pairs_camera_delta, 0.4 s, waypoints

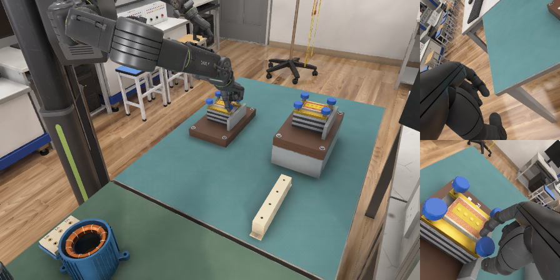R 65 -116 1027, 3 81 59, 56 -50 66, 12, tips 2 22 104, 23 57 106, 6 37 59, -8 34 54, -18 32 49. L -32 -442 1363, 4 81 58, -96 -13 25, 16, tips 14 -20 90, 14 -59 92, 5 -36 62, -8 -34 55, -18 -33 50. Base. Camera 617, -3 -81 -58

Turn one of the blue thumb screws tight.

R: position x=+0 y=+0 z=+0 grip=-12 thumb thumb_x=+11 thumb_y=+23 thumb_z=-4 index index_x=-6 index_y=-23 index_z=-7 middle middle_x=+0 middle_y=+0 middle_z=+0 ring ring_x=+0 ring_y=+0 ring_z=-1 little little_x=+0 little_y=+0 little_z=+0 | L: position x=+0 y=+0 z=+0 grip=-1 thumb thumb_x=+0 thumb_y=+0 thumb_z=+0 index index_x=+0 index_y=+1 index_z=+0 middle middle_x=+0 middle_y=+0 middle_z=+0 ring ring_x=+0 ring_y=+0 ring_z=+0 little little_x=+0 little_y=+0 little_z=-1 | base forward=+0 left=+0 turn_left=+0.0
